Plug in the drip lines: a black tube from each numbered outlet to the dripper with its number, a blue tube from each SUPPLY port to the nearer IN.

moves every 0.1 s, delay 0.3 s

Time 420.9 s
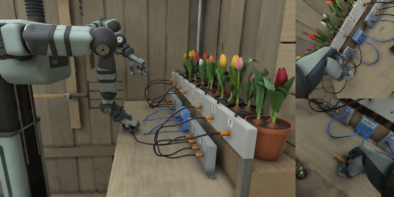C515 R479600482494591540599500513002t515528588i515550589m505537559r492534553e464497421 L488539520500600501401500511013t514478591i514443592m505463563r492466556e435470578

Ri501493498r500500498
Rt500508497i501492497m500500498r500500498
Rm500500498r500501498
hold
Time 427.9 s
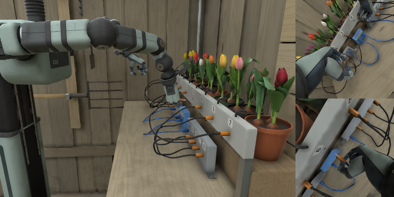C515 R534561471532556577502580441001t516531590i515549591m505538553r492536547e465491415 L488539520500600501401500511013t514478591i514443592m505463563r492466556e435470578

hold
Rt503512494i496489493m500500501r500500501
hold
R499499499500500501500
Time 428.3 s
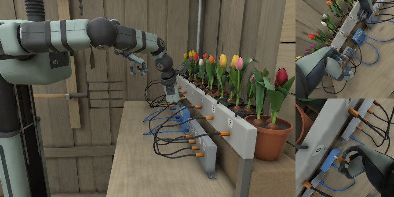C515 R533561471532556577503580441001t514530590i521548591m505538552r492536546e465491415 L488539520500600501401500511013t514478591i514443592m505463563r492466556e435470578

R501499499499500505500t505512494
R502502497499500510500
R503504496499501512500e492513550
R507497500501501509500e489518547
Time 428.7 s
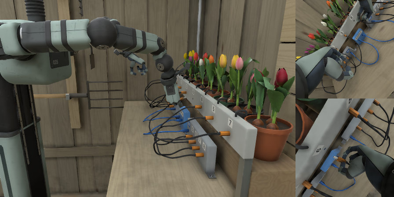C515 R534561471531556577502580441001t514530590i520549591m505538553r492536547e465491415 L488539520500600501401500511013t514478591i514443592m505463563r492466556e435470578

R507491502501500508500t504514492i498487491e492519530
R504492500500500509500
R500497496499500509500t505516490i500485490
R497499495499500507500t505519488i502483488
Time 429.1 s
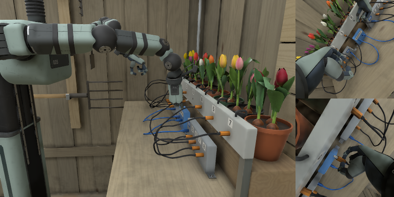C515 R536562471524560576490580440001t515530590i520549591m505538553r492536547e462495433 L488539520500600501401500511013t514478591i514443592m505463563r492466556e435470578

Rt504521486i503481487e503513490
Rt503519488i504484489
Rt501514492i503487492m500500499r500500499e502506495
Rt500510495i502490494
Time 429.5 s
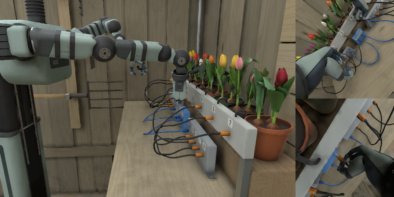C515 R538560471516563576481577439001t518530590i515549591m505538553r492536547e461503434 L488539520500600501401500511013t514478591i514443592m505463563r492466556e435470578

hold
hold
hold
R495500498e505473496
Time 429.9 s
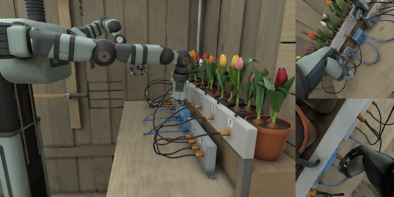C515 R538560471515564575481577439001t519531590i515549591m505538552r492536546e461505432 L488539520500600501401500511013t514478591i514443592m505463563r492466556e435469578

R489500499
R484498499500499500500t500512494i503488493m500500501r500500501
R483499499t499510495i502489494
R481501498
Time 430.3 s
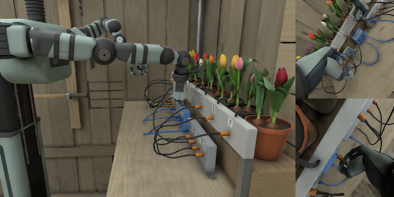C515 R538560471515563576480577439001t518530590i515550591m505538552r492536546e462501431 L488539520500600501401500511013t514478591i514443592m505463563r492466556e435469578

R480501499
R479500499t501511494i503488493
R480500498i502489493
R487499498
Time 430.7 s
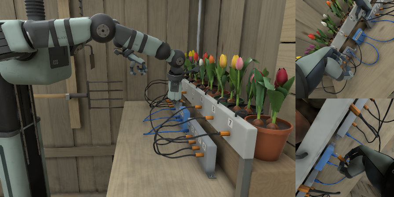C515 R532560471515563576481577439001t517530590i515550591m505538553r492536547e462484428 L488539520500600501401500511013t514478591i514443592m505463563r492466556e435470578

Rt500510494
hold
R499500499
Rt500511495
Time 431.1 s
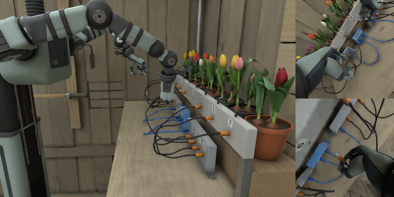C515 R525560471515563576481577439001t517530590i515550591m505538553r492536547e460476427 L488539520500600501401500511013t514478591i514443592m505463563r492466556e435470578

hold
hold
hold
B501500500
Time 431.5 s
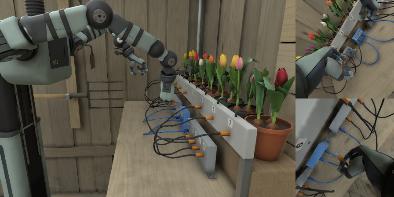C515 R525560471515563576481577439001t517530590i515549591m505538553r492536547e460476427 L488539520500600501401500511013t514478591i514443592m505463563r492466556e435470578

B508501500
B516503500
B520503500
B515502500
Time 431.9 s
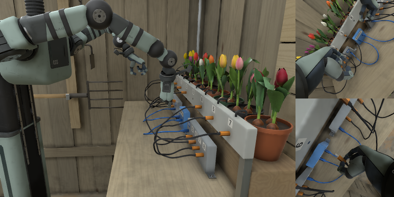C515 R525560471515563576481577439001t516530590i515549591m505538553r492536547e460476427 L488539520500600501401500511013t514478591i514443592m505463563r492466556e435470578

hold
hold
hold
hold
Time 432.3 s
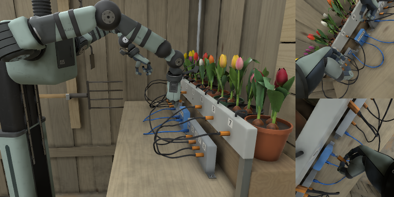C515 R533561471514564576480577439001t516530590i515549591m505538553r492536547e467476427 L496539520499600501401499511013t514478591i514443592m505463563r492466556e442470578

hold
hold
hold
hold
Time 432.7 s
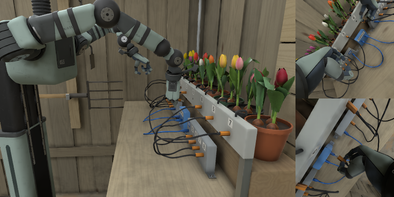C515 R531559471515563576481577439001t516530590i515549591m505538553r492536547e467475427 L493538520500600501401500511013t514478591i514443592m505463563r492466556e442470578

hold
hold
R499499499501499497500
R500500499501497493500
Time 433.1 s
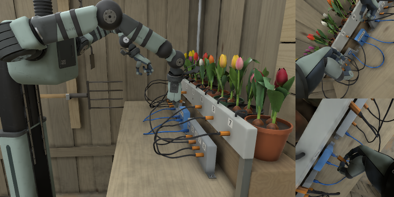C515 R532561471515564576481577439001t516530590i515549591m505538553r492536547e467476427 L495539520500600501401499511013t514478591i514443592m505463563r492466556e442470578

R499498498502495489500
R497497498503494486500
R497496498504494486500
R498497498504494487500t500511494
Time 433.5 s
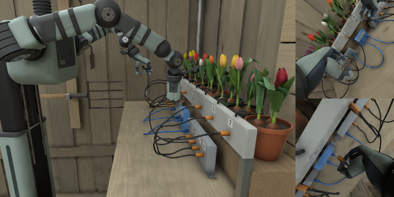C515 R532560471516562577486578440001t516530590i515549591m505538553r492536547e467474427 L495539520500600501401500511013t514478591i514443592m505463563r492466556e442470578

R499498498504496490500
R499499498503497493500
R499499499
hold
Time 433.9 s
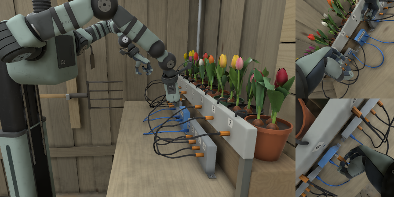C515 R532559471521554581507582443001t516530590i515549591m505538553r492536547e465468425 L495539520500600501401500511013t514478591i514443592m505463563r492466556e442470578

hold
R508499500
R517500500
R518501499
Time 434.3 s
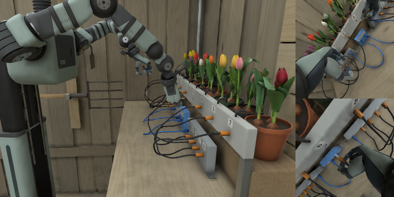C515 R532559471522551583514583446001t516530590i515549591m505538553r492536547e465467424 L495539520500600501401500511013t514478591i514443592m505463563r492466556e442470578

R515500499
R511499499
R507499500
R506498500500501500500
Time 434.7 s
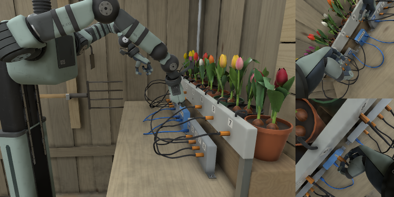C515 R538559471522551583513583446001t516530590i515549591m505538553r492536547e467472424 L495539520500600501401500511013t514478591i514443592m505463563r492466556e442470578

R505498500500502501500
R506497500500502501500t501512494i503487492
R508496500500502502500t501514492i503485490
R507496500501502501500t502517490i504483488
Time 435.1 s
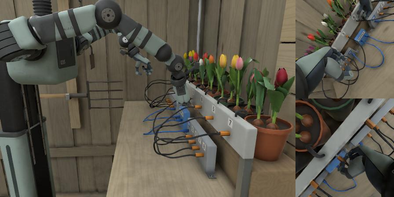C515 R542559471522551583513583445001t515530590i515550591m505538553r492536547e468476425 L495539520500600501401500511013t514478591i514443592m505463563r492466556e442470578

Rt504519488i505481485
Rt504521486i505479483
Rt505523484i506477481
R503497500
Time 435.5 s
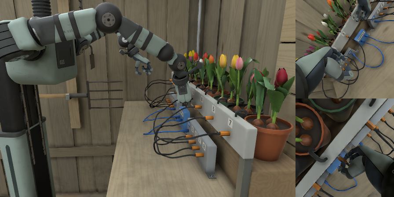C515 R543559471522552582508583445001t514531589i515550591m505538553r492536547e469479425 L494539520500600501401500511013t514478591i514443592m505463563r492466556e442470578

R500498500
R498499501t504518489i505481487
R497500501t501506497i501493497
Rt499500500i500500501
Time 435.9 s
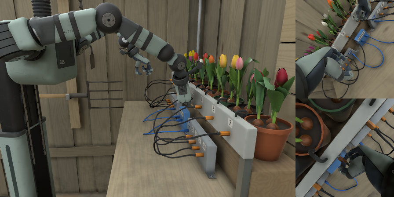C515 R543559471523552583508583445000t514531589i515550591m505538553r492536547e469479425 L495539520500600501401500511013t514478591i514443592m505463563r492466556e442470578

R498498500t499499500i500501500
R497498500
R493499500t500499499i500500499
R489499499t500497499i500502499
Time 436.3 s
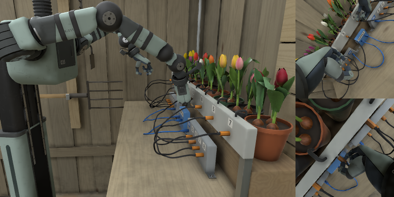C515 R543559472523551583509583445002t514530590i515550591m505538553r492536547e468478425 L495539520500600501401500511013t514478591i514443592m505463563r492466556e442470578

R487499498t500496500i500503499
R488498498i500503500
R492499498m500499504r500499503
Rt501498501m500498506r500499504
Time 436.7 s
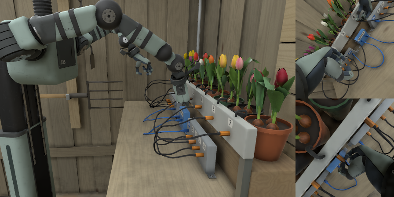C515 R541559472523551583509583446005t514528589i515552591m505538553r492536547e468475425 L495539520500600501401500511013t514478591i514443592m505463563r492466556e442470578

Rm500499506r500499504
Rm500500505r500499504
Rt500501501i499499501m500500504r500498505
R498500500t500505500i500496501r500499504
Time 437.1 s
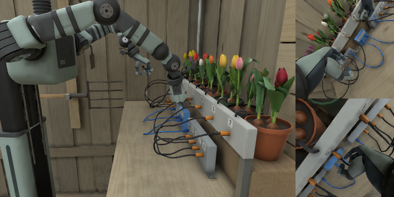C515 R538559472523551583509583446009t514525590i515555591m505537556r492536549e467473424 L495539520500600501401500511013t514478591i514443592m505463563r492466556e442470578

R498501500
R498501500i501495500
R498500499i501495500
R498499499i501495500
